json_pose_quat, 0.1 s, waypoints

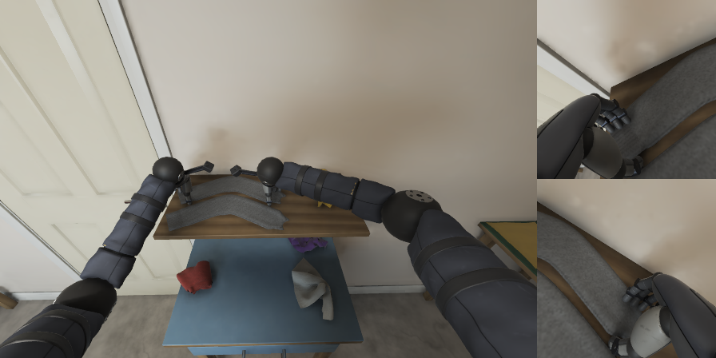R 683 -10 1136, 5 -1 -100, 99 -16 5, 55, tips 15 12 124, 21 82 126, 4 82 125, -12 83 122, -28 85 109. L 684 284 1136, 5 2 -100, -94 -35 -5, 51, tips 14 -14 124, 21 -80 125, 4 -80 125, -13 -81 121, -28 -83 109. Base. Head 0 38. Camera 134 -1 1639, 79 0 -61, 0 -100 0
{"right": {"position": [0.683, -0.010, 1.136], "rotation": [0.018, 0.761, 0.648, 0.017], "gripper": 0.055, "thumb": [0.015, 0.012, 0.124], "index": [0.021, 0.082, 0.126], "middle": [0.004, 0.082, 0.125], "ring": [-0.012, 0.083, 0.122], "little": [-0.028, 0.085, 0.109]}, "left": {"position": [0.684, 0.284, 1.136], "rotation": [0.021, -0.821, 0.570, -0.016], "gripper": 0.051, "thumb": [0.014, -0.014, 0.124], "index": [0.021, -0.080, 0.125], "middle": [0.004, -0.080, 0.125], "ring": [-0.013, -0.081, 0.121], "little": [-0.028, -0.083, 0.109]}, "base": [0.000, 0.000, 0.000], "head": [-0.002, 0.664]}

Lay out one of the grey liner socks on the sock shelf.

{"right": {"position": [0.685, -0.010, 1.131], "rotation": [0.021, 0.761, 0.648, 0.016], "gripper": 0.045, "thumb": [0.015, 0.017, 0.124], "index": [0.021, 0.077, 0.126], "middle": [0.004, 0.077, 0.125], "ring": [-0.012, 0.078, 0.122], "little": [-0.028, 0.079, 0.109]}, "left": {"position": [0.685, 0.284, 1.131], "rotation": [0.023, -0.819, 0.573, -0.016], "gripper": 0.042, "thumb": [0.015, -0.019, 0.124], "index": [0.021, -0.075, 0.125], "middle": [0.004, -0.076, 0.125], "ring": [-0.013, -0.076, 0.121], "little": [-0.028, -0.078, 0.109]}, "base": [0.000, 0.000, -0.001], "head": [0.000, 0.663]}
